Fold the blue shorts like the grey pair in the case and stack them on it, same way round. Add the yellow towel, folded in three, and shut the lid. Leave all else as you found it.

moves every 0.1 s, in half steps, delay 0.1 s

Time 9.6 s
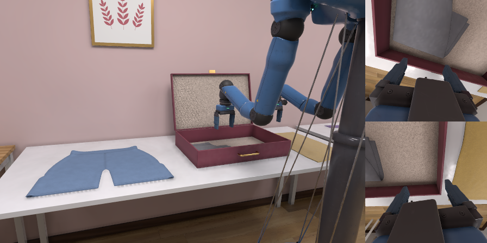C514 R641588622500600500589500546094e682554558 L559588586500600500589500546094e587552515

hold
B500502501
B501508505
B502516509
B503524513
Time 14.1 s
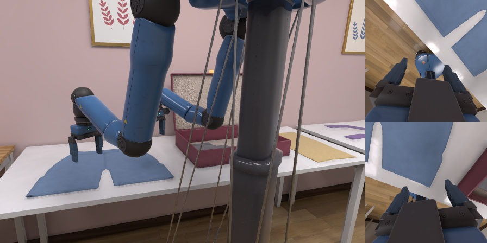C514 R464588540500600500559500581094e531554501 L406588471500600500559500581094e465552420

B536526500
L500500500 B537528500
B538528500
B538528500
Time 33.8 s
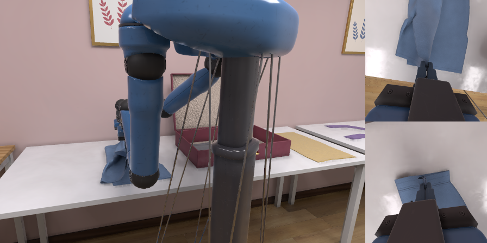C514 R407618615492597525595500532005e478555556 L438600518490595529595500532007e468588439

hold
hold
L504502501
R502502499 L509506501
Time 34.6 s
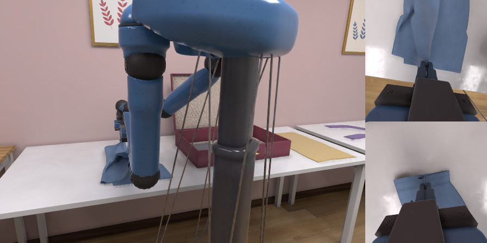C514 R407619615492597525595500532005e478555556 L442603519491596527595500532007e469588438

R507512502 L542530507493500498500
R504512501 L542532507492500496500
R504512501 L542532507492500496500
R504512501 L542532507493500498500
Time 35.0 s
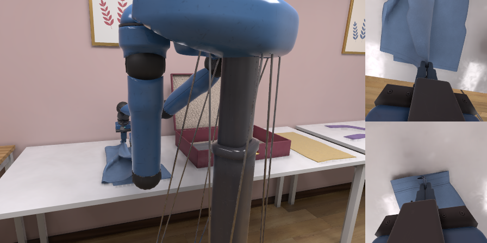C514 R409622615492597525595500532005e479556555 L451610520493597521595500532007e470588438

R504514501 L540534506492500496500
R504514501 L537534505492500496500
R504512501 L535532503492500496500
R504514501 L535532503490500495500
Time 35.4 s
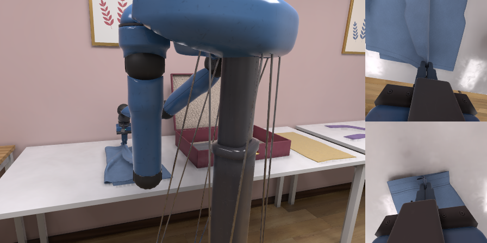C514 R410625615492597525595500532005e479557556 L460617522495599515595500532007e471588438

R504514501 L533534504488500496500
R503514501 L533534504488500496500
R503514501 L531532505490500495500
R502512499 L526532502491500497500
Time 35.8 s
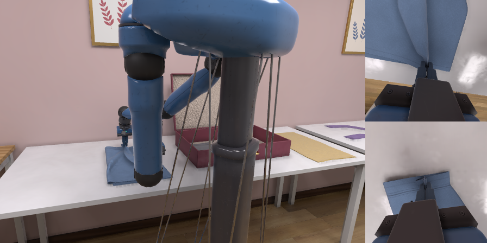C514 R410628616492597525595500532005e479557556 L467625523498600507595500532007e472588441

R502508499 L521526501492500496500
R502508499 L517520501495500497500
R502506499 L513514500495500497500
L508508499
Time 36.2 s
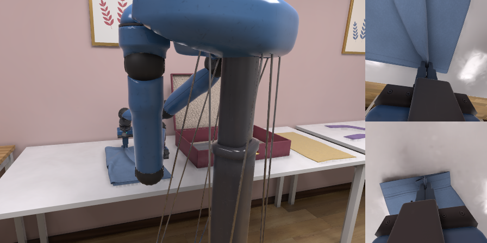C514 R411630615492597525595500532005e479556556 L472631523500600501595500533007e472588444

R500502500
hold
hold
R501500502 L506502498
R503500503 L510502499
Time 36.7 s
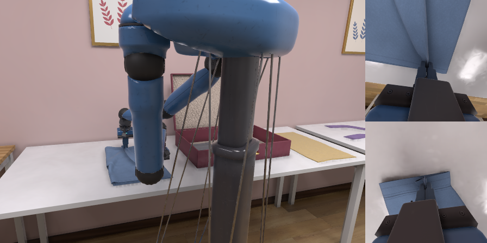C514 R411631615492597525595500532005e479556556 L472631523500600500595500533007e472587444

L512502498498500501500
R503502503500498500515 L510502499498500501513
L506502500
hold
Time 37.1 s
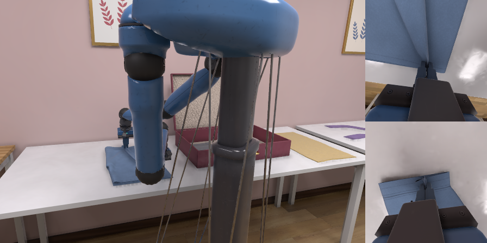C514 R411631616492597524594500533005e480557556 L474632523500600500595500533007e473587444

R500500500
hold
hold
hold
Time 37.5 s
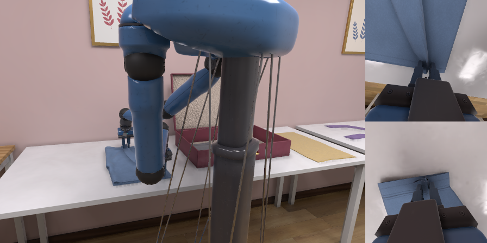C514 R411631616492597524594500533020e480557556 L475632523500600500595500532020e473587444

R503500501
R504498501500500500507 L503498501501500497506
R507498502501502496500 L505498503502500493500
R509498503502502493517 L507496502503500491514
R514496504503500491500 L509494503504500488500
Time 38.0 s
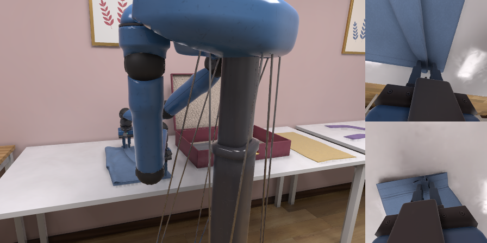C514 R412631616494597525595498532020e480557556 L475632523503600501595497532032e473587444

R519496506505500490526 L512494504504500486510
R521496508504500488500 L517496507505500484500
R526496508504500486507 L520494510507500483510
R528494510504500486500 L520494510506500481500
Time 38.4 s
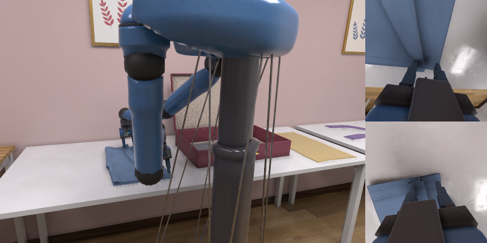C514 R417630618502596528594489532055e479557556 L479631525515599504593485532051e472588444

R532496508504500488500 L523494511506500481500
R537498511503500491500 L527496512505500484500
R542498512504500492503 L530496513504500488504
R542496513504500492500 L533496518505500490500
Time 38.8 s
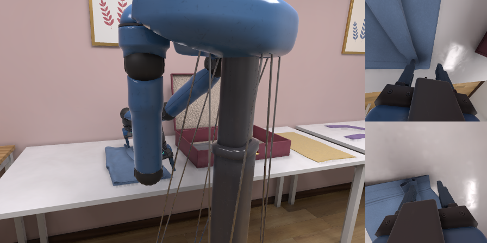C514 R424629620510595530593480532058e481559556 L484630527527596509591471531058e472588443

R541498510502500493500 L536496520503500489500
R533496506503500495500 L533496518503500489500
R526496502501500496505 L528496516503500491505
R518490498500500500500 L521492512
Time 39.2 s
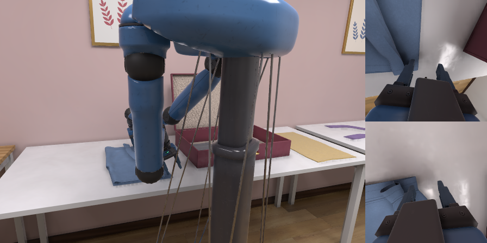C514 R432628622514594532592476532063e487564554 L491629531535593511588463530063e472587446

R515482493499500504503 L514486510502500499503
R513474489497500505500 L509476510501500502500
R511466490497500505500 L506466511499500503500
R511466490497500505500 L504462511499500503500
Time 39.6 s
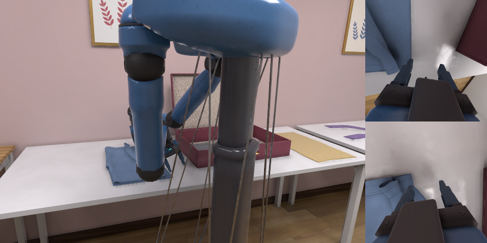C514 R436624620511594531592479532066e491568552 L494625534535593512588463530066e473587448

R509468489499500504503 L501462510499500504504
R500500500500500500500 L500500500500500500500
hold
hold
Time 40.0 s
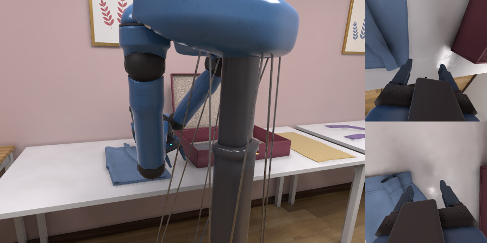C514 R437621619509595530593481532069e493570551 L495622535534593511588464530070e473586451

hold
hold
hold
hold
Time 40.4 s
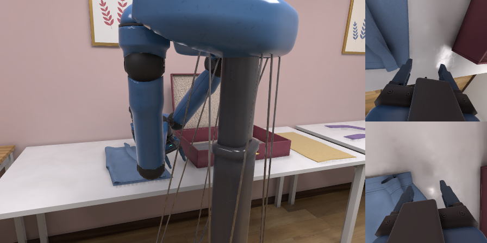C514 R436621620509595531593480532069e493570551 L495622535535593511588464530070e473586451

R500494500e500494500 L500494500e500494500
R500482500e500482500 L500482500e500482500
R500468500e500470500 L500468500e500470500
R500458500e500462500 L500458500e500462500
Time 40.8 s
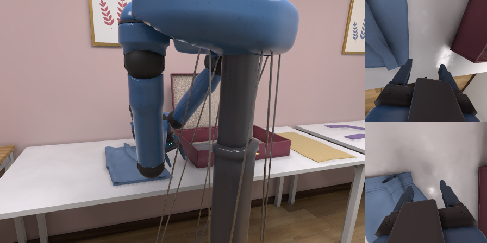C514 R436618620509595531593480532069e493568551 L494619535535593511588464530070e473584451

R501448497e500460500 L500450500e501460502
R501450497e500460500 L500450500e501460502
R500458500e500460500 L500456500e500460500
R500462500e500460500 L499462498e500460500
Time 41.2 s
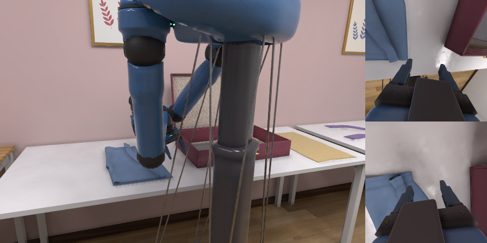C514 R437607619509595531593480532069e493559551 L495608535535593512588464530070e473576451

R500460500e500460500 L499462498e500460500
R500460500e500460500 L502460499e500460500
R500460500e500460500 L502460499e500460500
R500460500e500460500 L500460500e500460500
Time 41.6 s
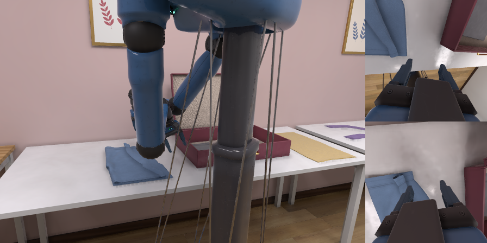C514 R436599620509595531593480532069e493550551 L495599535535593511588464530070e473567451

R500462500e500460500 L500462500e500460500
R500462500e500460500 L500462500e500460500
R500460500e500460500 L500462500e500460500
R500458500e500460500 L500460500e500460500
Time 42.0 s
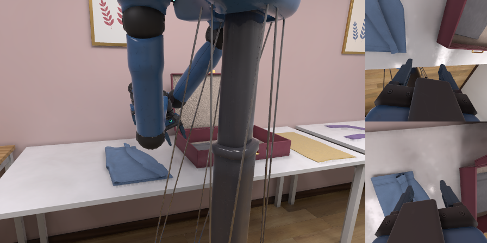C514 R436590620509595531593480532069e493541551 L495591535535593511588464530070e473558451

R500464500e500460500 L500464500e499460498
R500476500e502464499 L500474500e501464496
R502488499e502480499 Le499480496
hold
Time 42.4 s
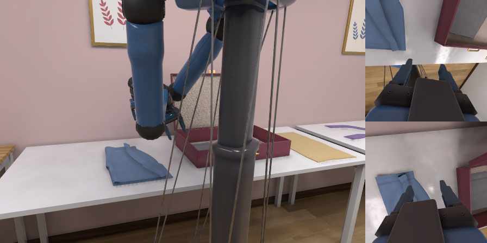C514 R436583620509595531593480532069e493533551 L495584535535593511588464530070e473549451

R500500500 L500498500
hold
hold
R499498498500498500500 L497500497
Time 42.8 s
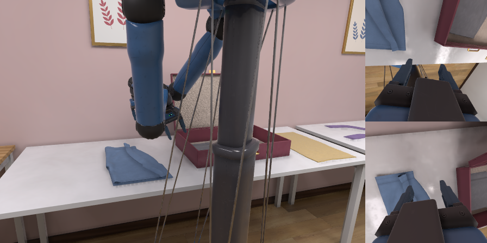C514 R436584620509595531593480532069e493532551 L494584535535593511588464530070e473549451

R501498496500496500500 L492500494501502502500
R499500492499494498500 L483502493501506502500
R499502490499490498500 L474502492501508502500
R498502486497486499500 L465504488501512504500
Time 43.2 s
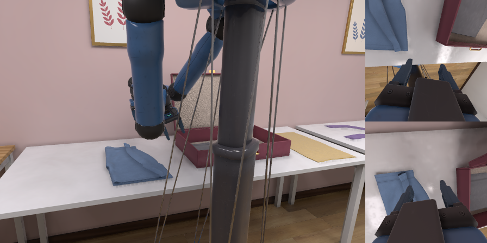C514 R436584618509595531591480536069e493533551 L492585534534593511589464527070e472549450

R498502482497482499500 L458506487500514506500
R499504477497478497500 L448508483501516508500
R498506473497476497500 L439508480501520508497
R497506472497472497500 L434508478501522508500
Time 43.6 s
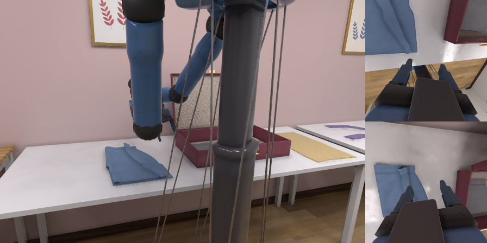C514 R436585614506595530584479550069e495535548 L481586531531595507593468516070e471549449

R498506469496468495500 L432510478501520510500
R497506465494466496500 L432510480501520510500
R498508463494464496497 L432508480501522510500
R496506463494464496500 L432508478501522510500
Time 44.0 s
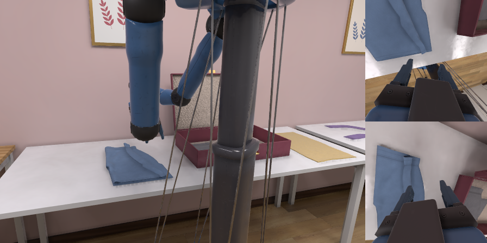C514 R435586607502596527569479569069e498538544 L466588526525597504597475500067e469549448

R496508463494464496500 L432510478501522510500
R496508463496464495500 L432510478501522510500
R498508463496464495500 L432510478501522510497
R498506463494464496500 L432510478501522510500
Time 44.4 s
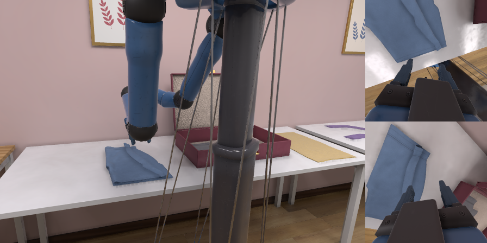C514 R435588599498597524546479586066e501540540 L451591521519598501597482483067e466549447

R498508463494464496500 L432508480501520510496
R496506463494464496500 L430508481501520510500
R498506463494464496497 L430508481501522510500
R498508463496464495500 L432510480501522510500
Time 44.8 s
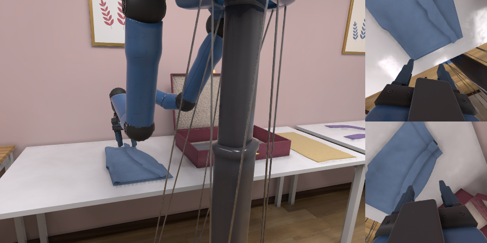C514 R434589590495598519519482597066e503542537 L435593517512599500594488467063e464549446

R498508463496464495500 L432510480501522510500
R498508463494464496500 L432508480501520508500
R498508463494464496500 L437508481501520508497
R498506463494464496500 L444506483503518508500
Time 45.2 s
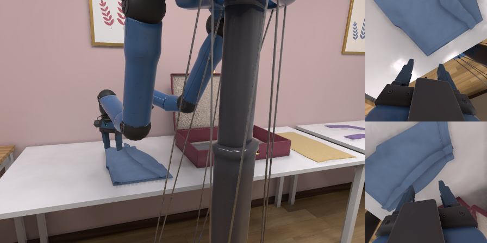C514 R434591582494599514491485598063e505544534 L420595512506600499588494452063e461549447

R498506463494464496500 L453504486503514508500
R498508463496462495500 L463504489500512506500
R500508462496464495500 L470504493499510504500
R500506462494464494500 L479502494501506504500
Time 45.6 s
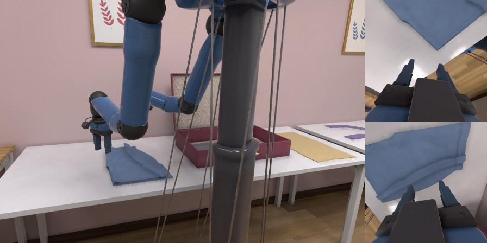C514 R433593574495599510462489592063e506545532 L410596509502600500582499443060e458548447

R498506463494464494497 L490502495
R499506466494466496500 L497500497
R499508466495468497500
R498506469497470497500
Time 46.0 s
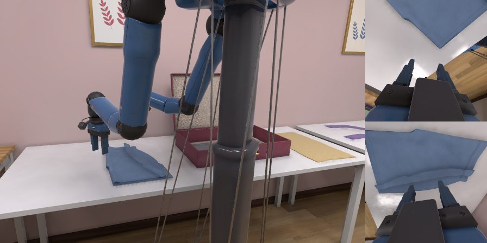C514 R433595566497600504439495579060e507545530 L408597508500600500581500441060e458548447

R499504473497474497500
R501504477497478497500
R500504481497482497500
R499502485497484499500
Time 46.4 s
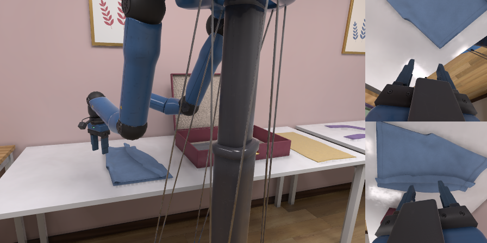C514 R433596560499600501425498566060e507545528 L408597508500600500581500441060e458548447

R501502489497488499500
R501502491499492498500 L500500500
hold
R501500497500498500500
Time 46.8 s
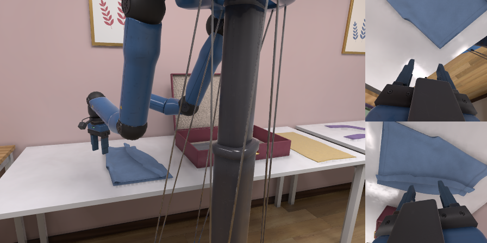C514 R433596558500600500419500559060e507545528 L408597509500600500581500441060e458548447

hold
hold
hold
B501502497
B502507488
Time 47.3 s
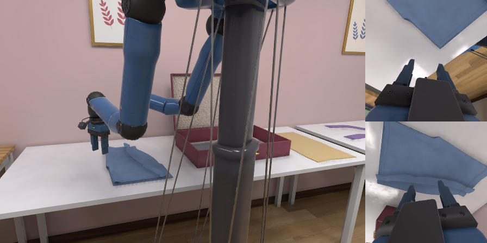C514 R433597558500600500419500559060e507546528 L408597509500600500581500441060e458548447

B505514475
B507521462
L496500499500502500500 B510528451
R495500497 B512533442
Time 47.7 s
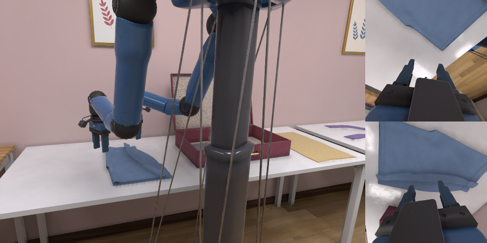C514 R436596561500600500425500566060e507546525 L407596515500600500575500434060e452548448

L497500499500500500500 B514537434
B515539429
B516540427
B516540427
